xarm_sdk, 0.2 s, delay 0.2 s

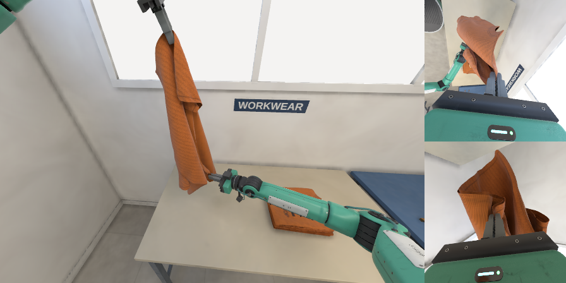R 643 -15 345, 51 83 -22, -86 51 -7, 2. L 648 98 908, 34 -27 -90, 94 1 35, 2. Base. Head -2 33. Camera 146 -3 884, 83 -3 -55, -3 -100 0
right.set_servo_cartesian([642.6, -14.9, 345.0, -162.6, 76.6, -103.7])
right.set_gripper_position(19)
left.set_servo_cartesian([647.7, 98.1, 908.1, 158.8, 15.0, 85.1])
left.set_gripper_position(19)
base.move(0.0, 0.0, 0.0)
head.move(-1.8, 33.3)

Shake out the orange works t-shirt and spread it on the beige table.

right.set_servo_cartesian([650.8, -61.6, 386.7, -163.6, 61.5, -106.4])
right.set_gripper_position(0)
left.set_servo_cartesian([646.5, 152.6, 916.0, 159.4, 18.3, 82.8])
left.set_gripper_position(0)
